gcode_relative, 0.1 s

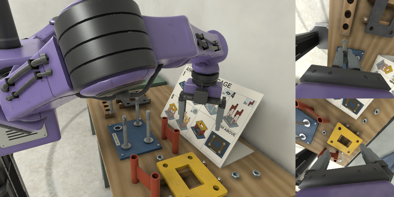R 500 -315 231, 0 0 -100, 64 -77 0, 94. L 374 178 167, 0 1 -100, 100 -10 0, 15. Base. Camera 145 -677 538, 41 80 -43, 89 -46 -1

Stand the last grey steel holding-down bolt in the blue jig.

T2 G91 G1 X-1.2 Y-22.4 Z-2.1 A0.0 B0.0 C0.0 S0.3
